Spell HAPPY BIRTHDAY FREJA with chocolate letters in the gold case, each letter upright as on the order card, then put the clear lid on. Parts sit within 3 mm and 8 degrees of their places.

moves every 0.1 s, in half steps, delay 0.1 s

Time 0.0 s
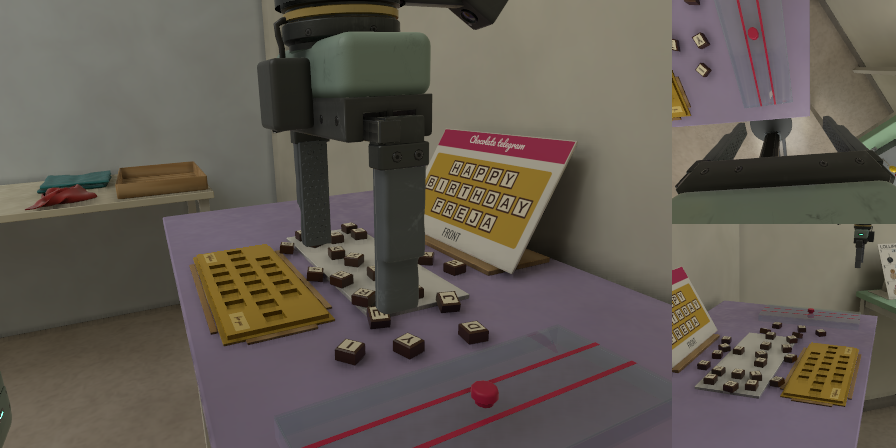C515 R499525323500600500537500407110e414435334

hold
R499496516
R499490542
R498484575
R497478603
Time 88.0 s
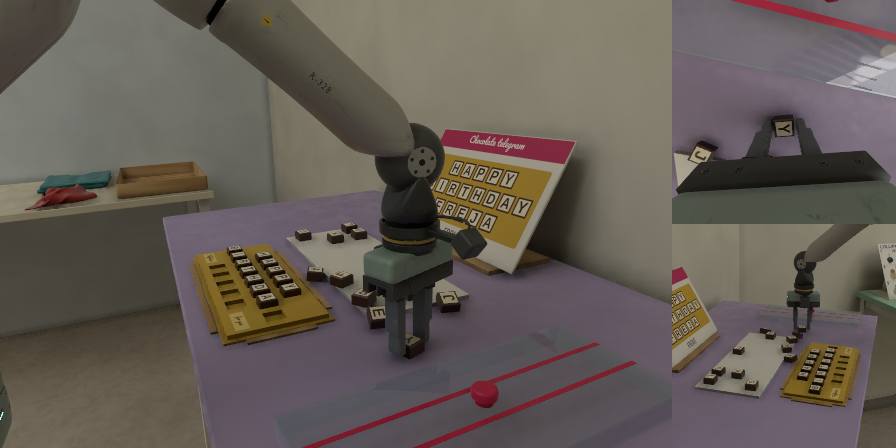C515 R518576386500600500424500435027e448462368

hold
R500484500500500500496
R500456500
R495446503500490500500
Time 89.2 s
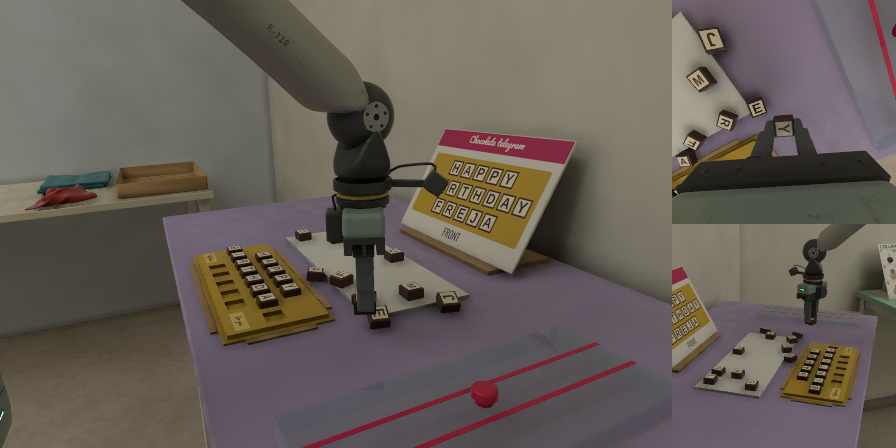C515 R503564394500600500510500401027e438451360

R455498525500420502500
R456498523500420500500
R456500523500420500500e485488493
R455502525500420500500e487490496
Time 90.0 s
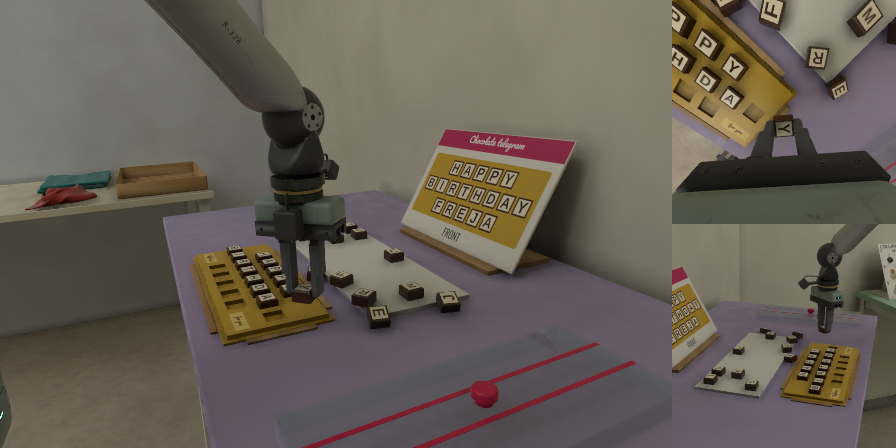C515 R483564405500600500598500478027e434447356

R455508525500420500500
R460512522500428500500
R469516515500446500500
R482512509502466500500
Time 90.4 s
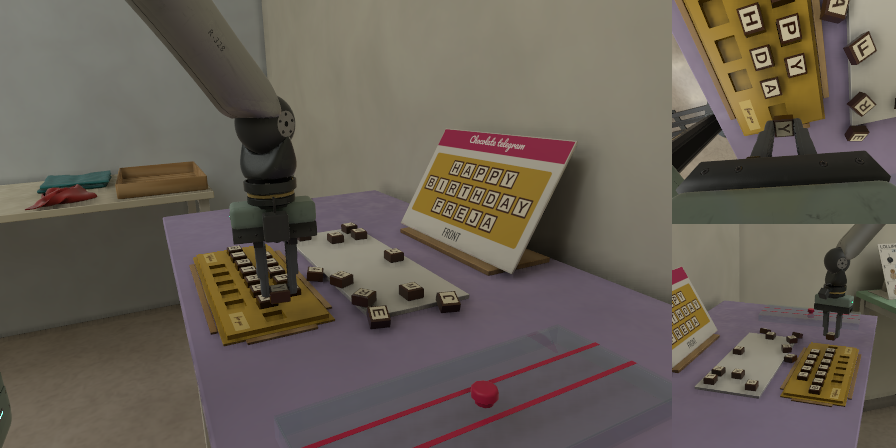C515 R474567410500600499595500530027e434447356

R491506505
R498502502500496500500
hold
hold
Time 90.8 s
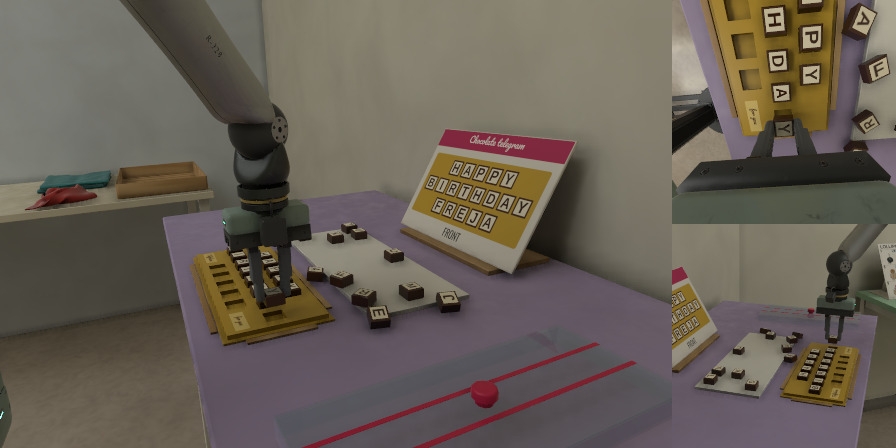C515 R473568411500600500593500537027e435448356

R500516498
R500530498
R500532500
R500524500
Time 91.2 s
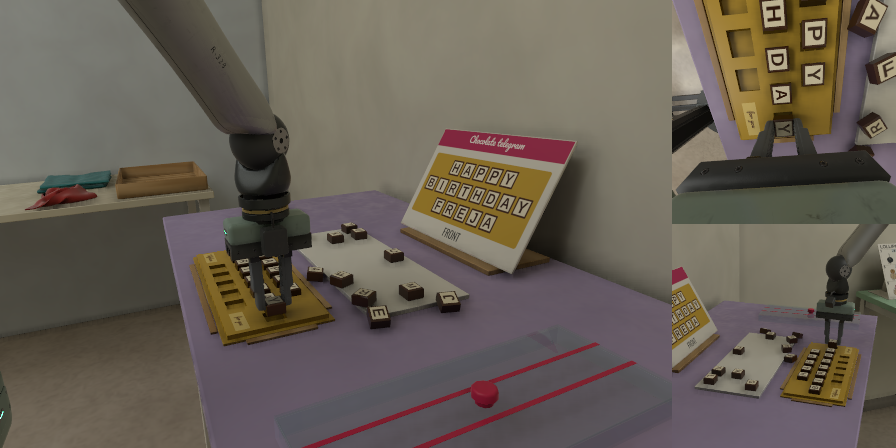C515 R473573410500600500593500537027e437450358

R500514500
R500504500
hold
hold
R500500500500500502510
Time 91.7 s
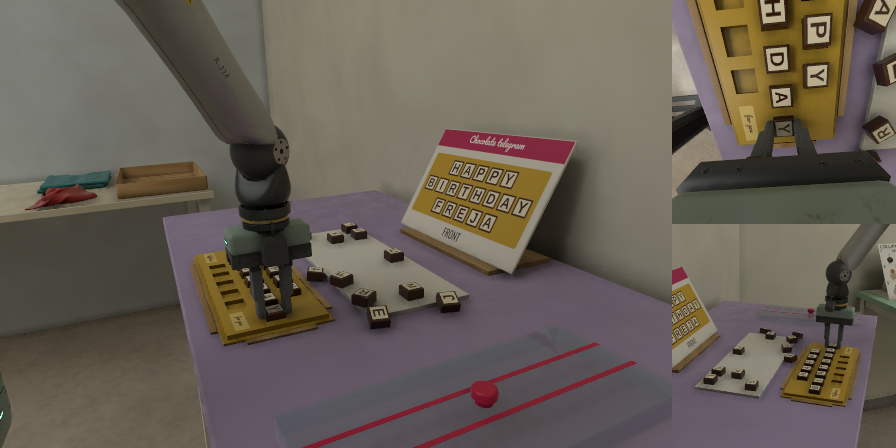C515 R473575410500600500593500537027e438450359

R500500500500500502509
hold
hold
R500496500
R500480500
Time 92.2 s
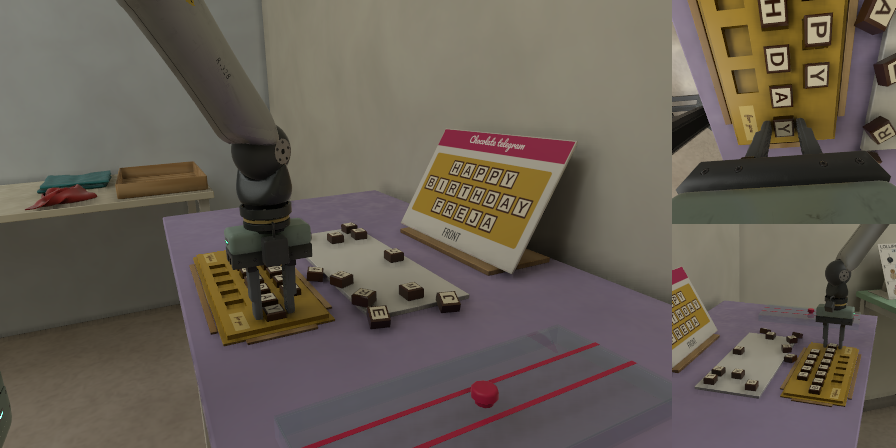C515 R473575410500600500593500537036e438450359

R504464503
R517462517500494500500
R532470538500484500500
R553480560500474500500
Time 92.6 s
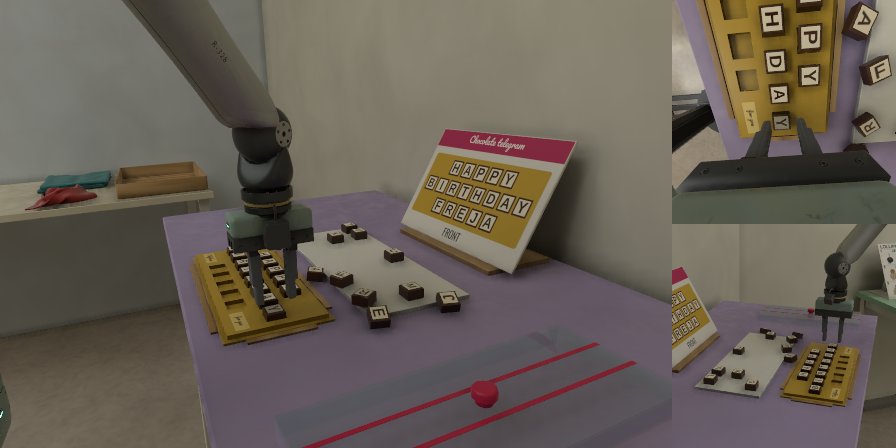C515 R476567413500600500591500540036e438450358

R569488574500468500500
R576498582500464500500
R572506581500466500500
R558516564500472498500
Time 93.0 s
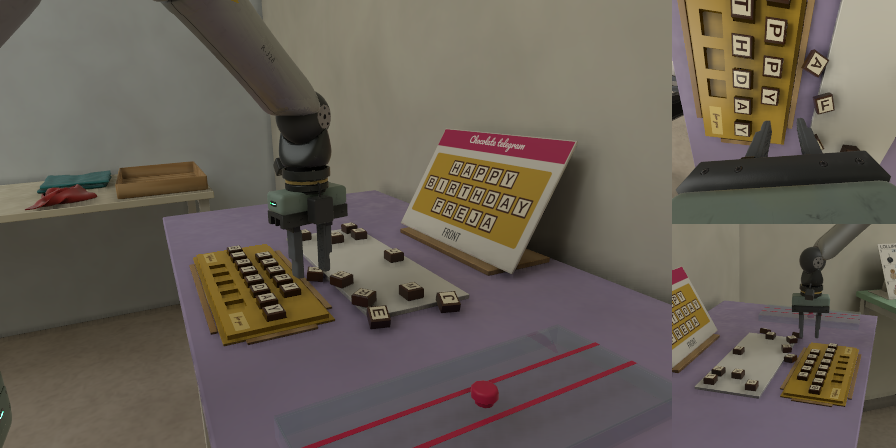C515 R491565429499600500579501562036e449463366

R541522545500480498500
R522514524502490498500
hold
hold
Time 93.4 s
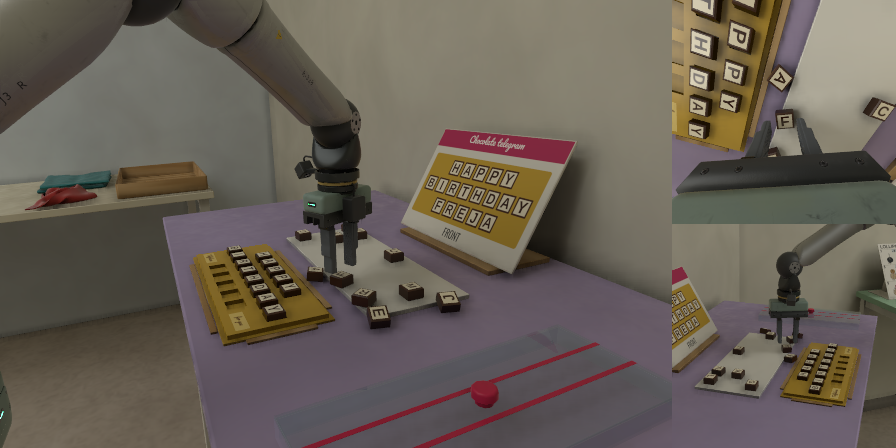C515 R498569438500600500571500571036e453469370

R500500500500500500500
hold
hold
R498512500
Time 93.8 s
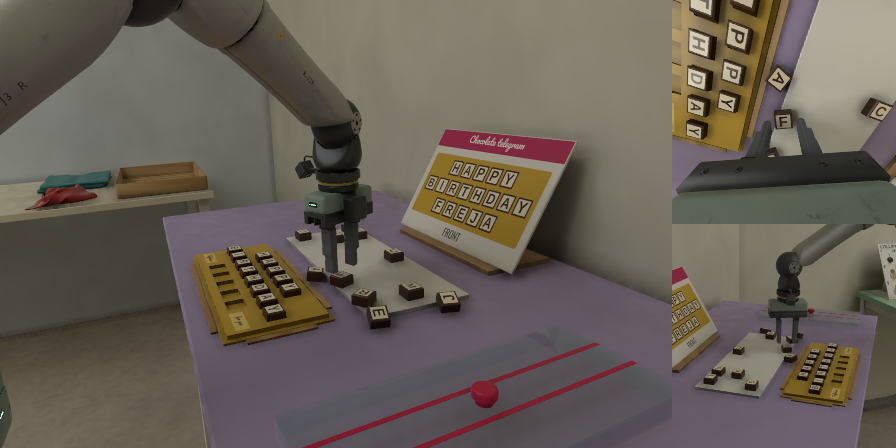C515 R498569438500600500571500571036e453469370

R498524500
R498526500
R500518500
R500508500
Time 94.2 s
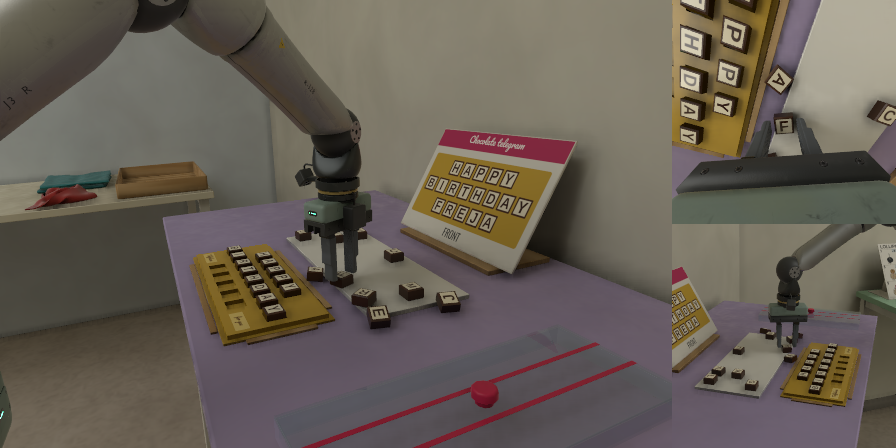C515 R498573438500600500571500571036e454471371

hold
R500500500
hold
R500500500500500500488
hold
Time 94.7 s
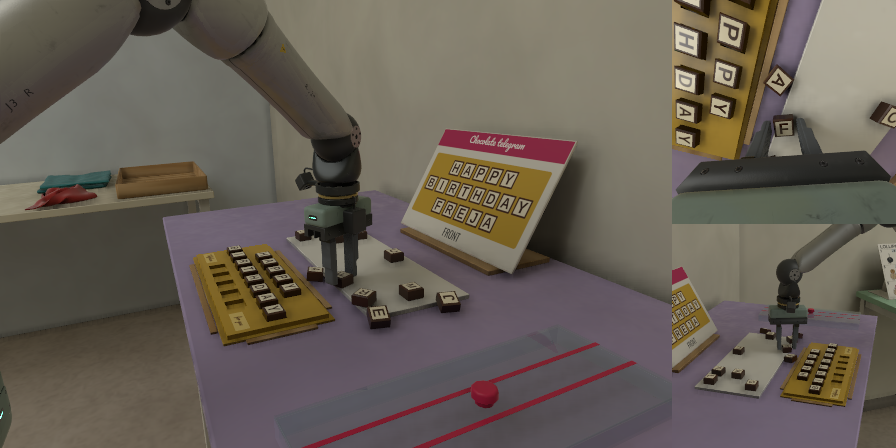C515 R498574438500600500571500571036e455471371

hold
hold
R500496500500500500496
R500478500
R498460502500502500500
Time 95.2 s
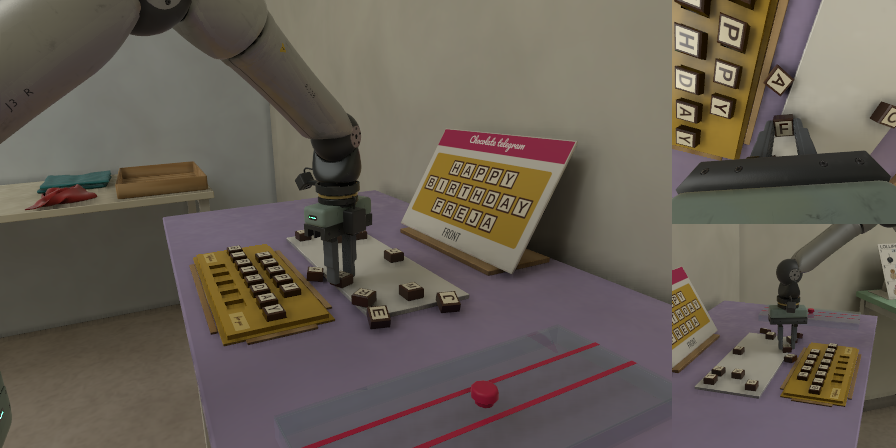C515 R498573438500600500571500571027e454470371

R483460507500518500500
R461472516500538500500
R439482528500560500500
R421486534500576500500
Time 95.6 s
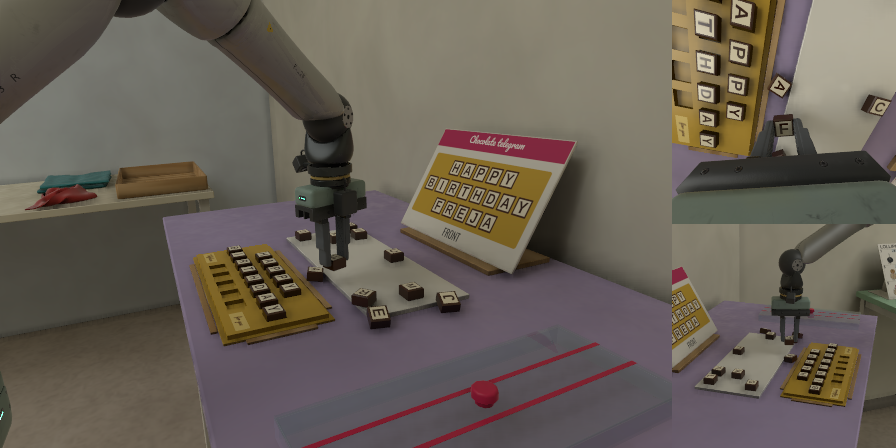C515 R490565441500600500587500549027e447465373

R415490536498584500500
R413492538500586500500
R413498538500586502500
R415498536500586502500
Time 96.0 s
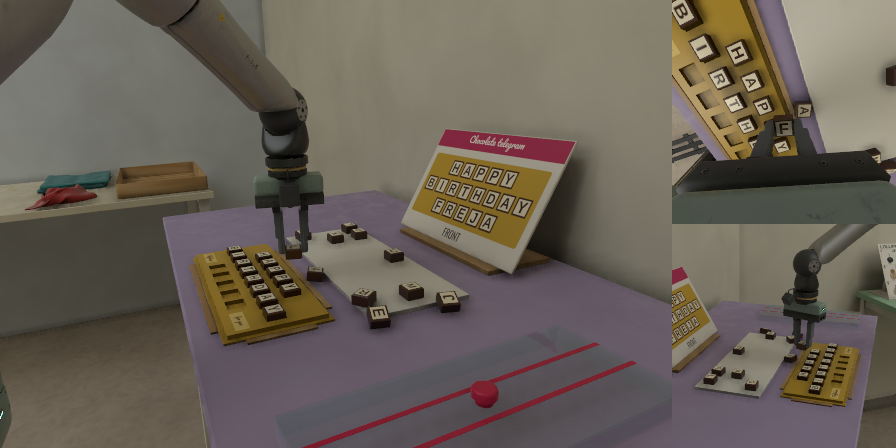C515 R473563449500600500600500494027e434461379

R415502536500586500500
R413504538500586500500
R413508538500586500500
R417512535500584500500
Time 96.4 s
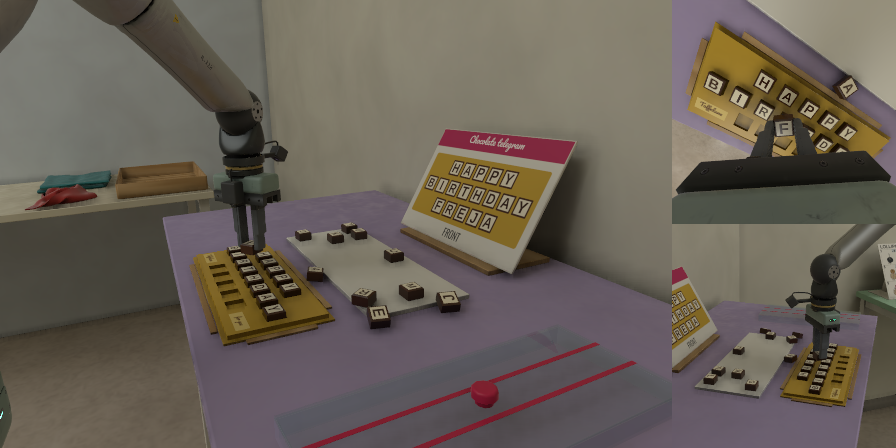C515 R454564457500600500575500434027e421460386

R432516529500568500500
R452518520500548500500
R478514511500526500500
R493504503
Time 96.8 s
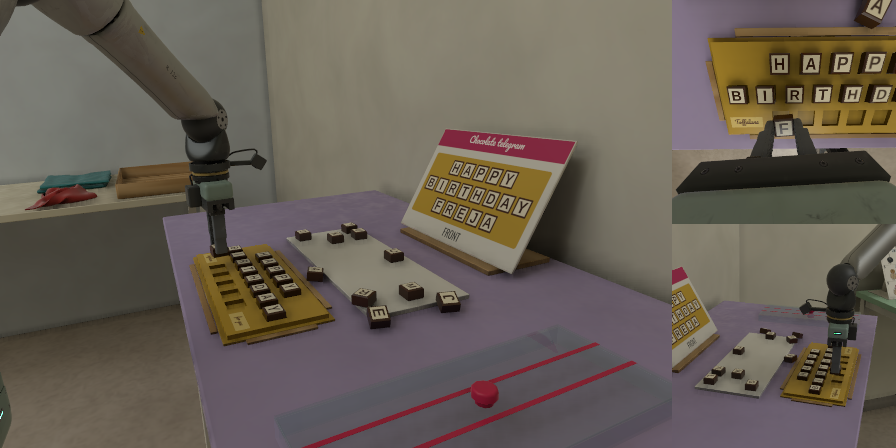C515 R441567462500600500538500408027e413461391

R500500500502502500500
hold
hold
R500516500
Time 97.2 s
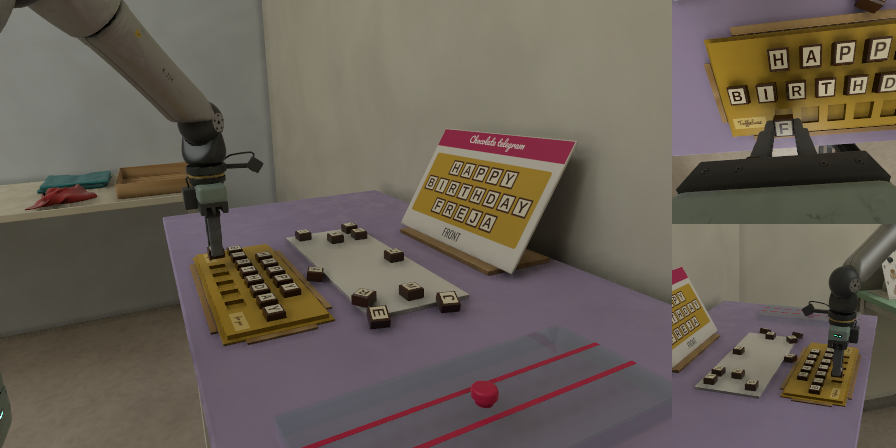C515 R441568463500600501536501407027e413461391

R500530500498500500500
R500534500
R500526500
R500514500
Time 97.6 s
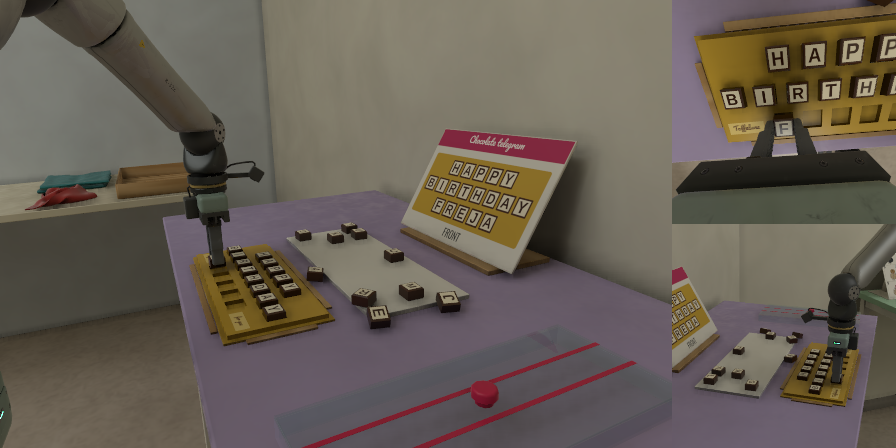C515 R441573463500600500536500407027e414464393

hold
hold
R500500500500500500510
R500500500500500500509
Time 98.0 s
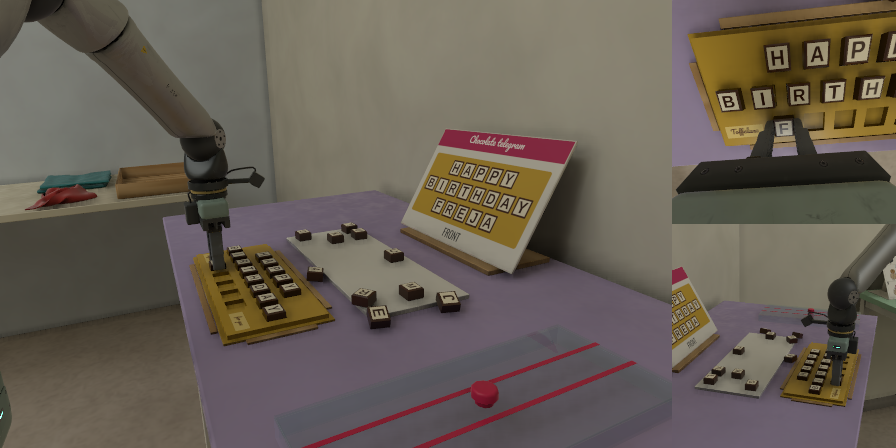C515 R441575463500600500536500407030e414464394

R500496500
R500480500
R505464497500502500500
R521466485500508500500
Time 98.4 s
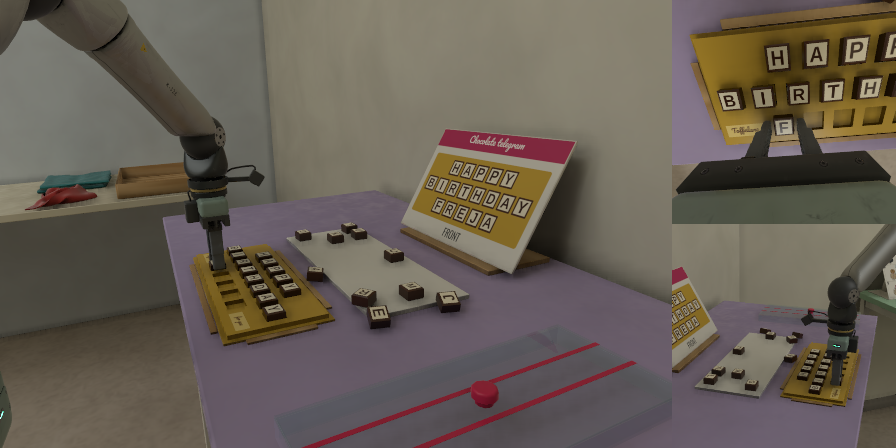C515 R441572463500600500536500407036e414462392

R543476471500518500500
R571484453500528500500
R591486440500536500500
R598490435500540500500
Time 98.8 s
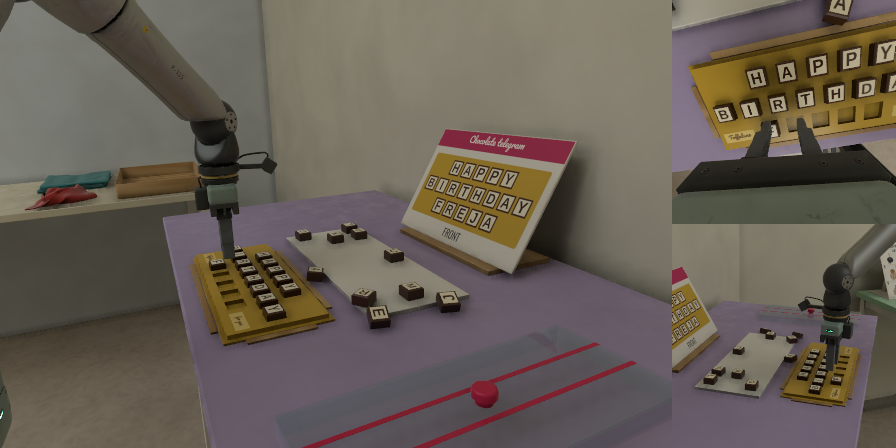C515 R453566455500600500521500402036e418458386

R598494435500540500500
R598496435500540500500
R598498433500540500500
R598502435500540500500e534508489
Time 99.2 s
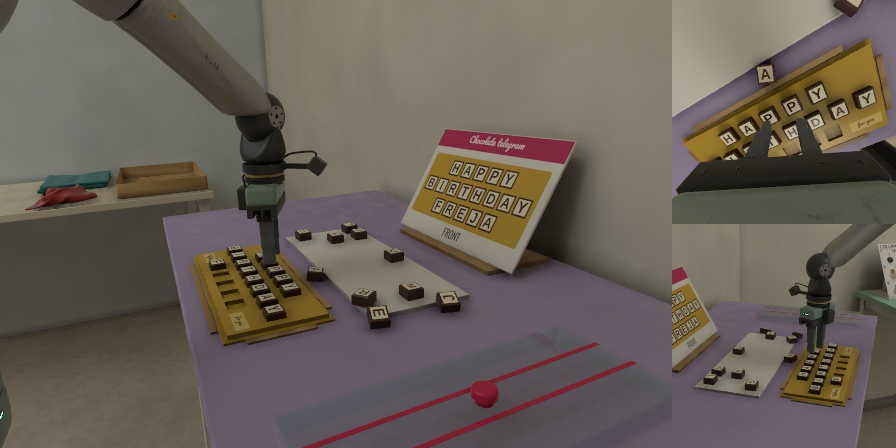C515 R474565440500600500490500401036e426458381

R598504435500540500500
R598506435500540500500
R596508435500538500500
R578512448500530500500
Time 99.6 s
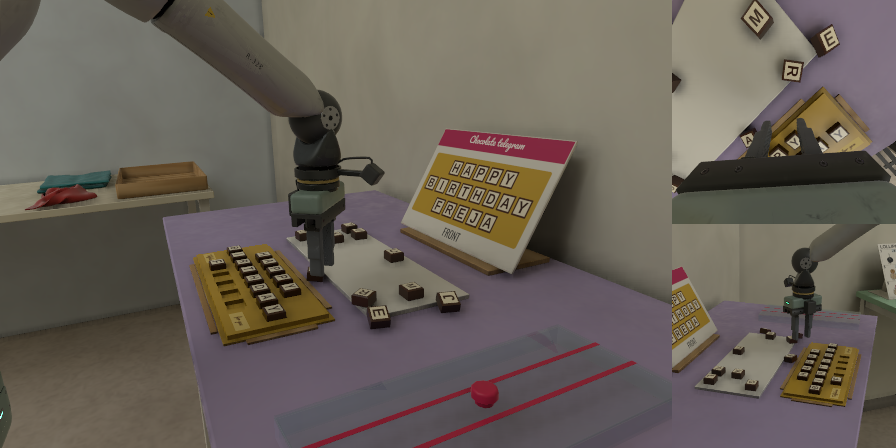C515 R496566425500600500460500408036e435461379

R553518464500522500500
R529512483498512498500
R509504493
hold
